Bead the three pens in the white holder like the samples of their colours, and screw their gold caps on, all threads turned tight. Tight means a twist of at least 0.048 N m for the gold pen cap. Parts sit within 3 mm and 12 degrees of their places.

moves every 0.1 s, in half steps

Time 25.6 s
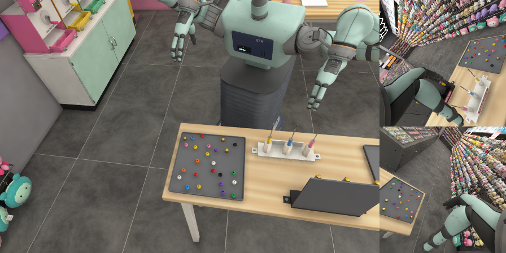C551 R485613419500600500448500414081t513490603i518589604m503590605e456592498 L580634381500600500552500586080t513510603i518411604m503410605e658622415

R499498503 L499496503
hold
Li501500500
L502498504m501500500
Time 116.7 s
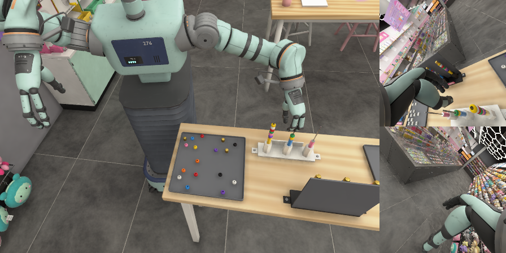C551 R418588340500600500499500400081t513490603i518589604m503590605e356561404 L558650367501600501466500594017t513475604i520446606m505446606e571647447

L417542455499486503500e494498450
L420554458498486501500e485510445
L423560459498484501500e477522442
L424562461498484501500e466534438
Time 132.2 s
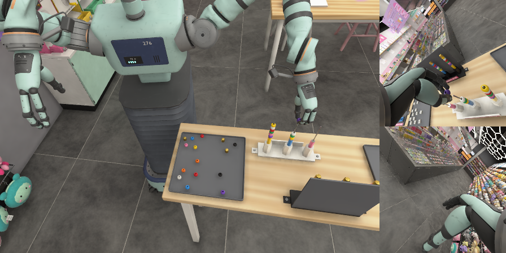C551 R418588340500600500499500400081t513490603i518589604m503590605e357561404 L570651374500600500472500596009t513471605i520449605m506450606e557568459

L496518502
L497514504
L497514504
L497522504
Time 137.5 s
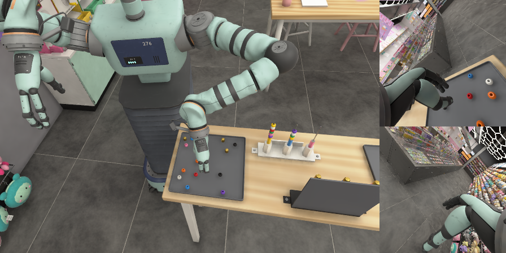C551 R418588340500600500499500400081t513490603i518589604m503590605e357561404 L493681353500600500473500596018t512476604i520446605m506446605e551609396

L465530505
L485516505
L495504504
hold
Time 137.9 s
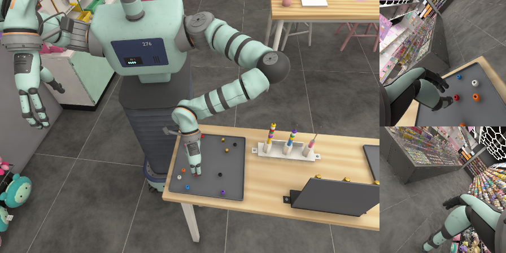C551 R418588340500600500499500400081t513490603i518589604m503590605e357561404 L486687354500600500473500596018t512476604i520446605m506446605e547613392

hold
hold
hold
L500496500
hold
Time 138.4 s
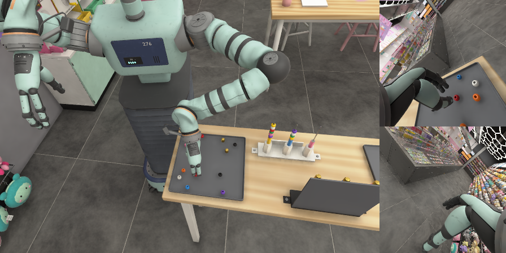C551 R418588340500600500499500400081t513490603i518589604m503590605e357561404 L486687353500600500474500596018t512476604i520446605m506446605e547613392

L501496502
hold
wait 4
Le507520506
Le516550515
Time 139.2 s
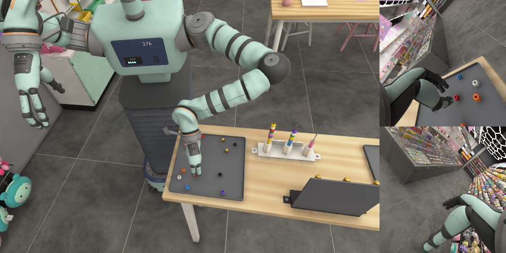C551 R418588340500600500499500400081t513490603i518589604m503590605e357561404 L486687353500600500474500596018t512476604i520446605m506446605e548614393

Le519574522
Le516584525
Le510588526
Le502590528
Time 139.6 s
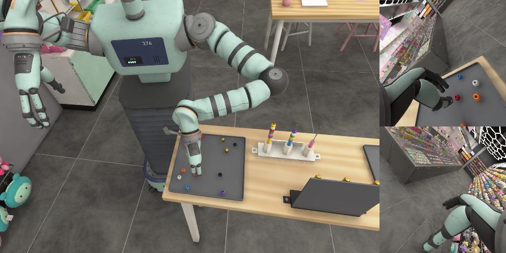C551 R418588340500600500499500400081t513490603i518589604m503590605e356561404 L487687354500600501474499596018t512476604i520446605m506446605e551631398

Le495592531
Le488596535
Le476600538
Le466602540
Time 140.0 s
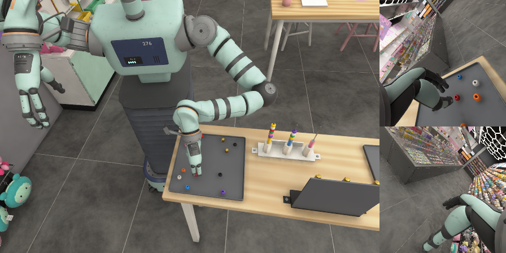C551 R418588340500600500499500400081t513490603i518589604m503590605e356561404 L487687353500600501474499596018t512476604i520446605m506446605e549652406

Le466578531
hold
hold
hold
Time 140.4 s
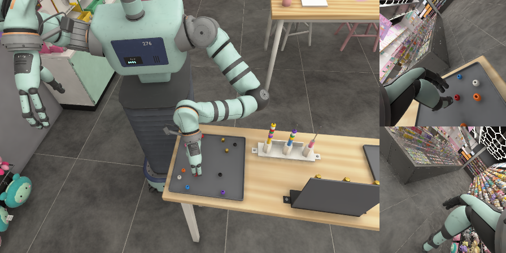C551 R418588340500600500499500400081t513490603i518589604m503590605e357561404 L487687353500600500474500596018t512476604i520446605m506446605e545662410

L499520503
L500542504
L498542505500502500500
L499530503t500498500i500503500m500502500
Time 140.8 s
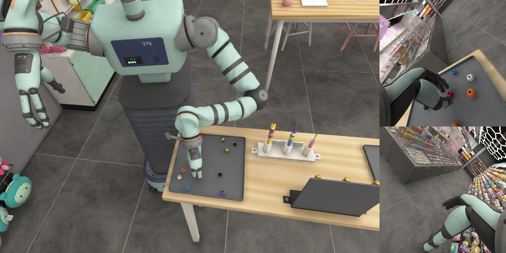C551 R418588340500600500499500400081t513490603i518589604m503590605e357561404 L487695354500600500474500597017t512476604i520446605m506446605e545664413

L498518501t500496500i500505500m500504500
L498510501i500505500m500504500
Lt500496500i500506500m500505500
L499500503t500496500i500506500m500505500
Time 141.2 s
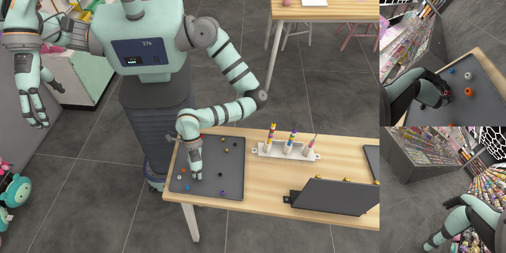C551 R418588340500600500499500400081t513490603i518589604m503590605e357561404 L487697353500600500474500597010t512473604i520450606m506451605e545665413

Lt500502500i500501499m500505500
L497502504500500500500t500499500i499503499m499500500
hold
hold
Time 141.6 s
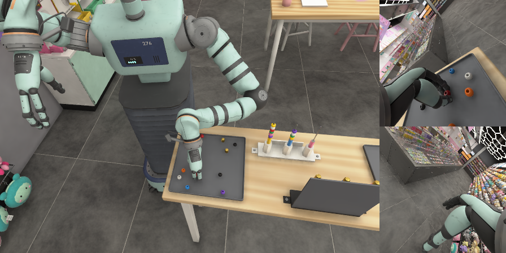C551 R418588340500600500499500400081t513490603i518589604m503590605e357561404 L487697353500600499474501597010t512473605i520451606m505451605e545665413

L500496504
L502488504
L507470501
L518454500
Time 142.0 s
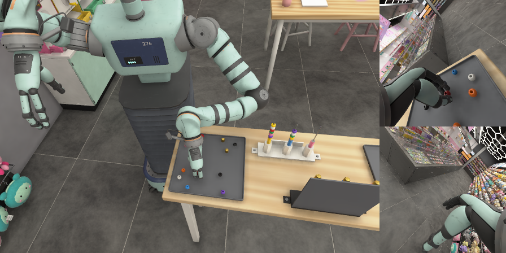C551 R418588340500600500499500400081t513490603i518589604m503590605e357561404 L488693354500600500474500597009t512473605i520452606m505451605e545664413

L540440501
L564432499
L577432499
L583436503
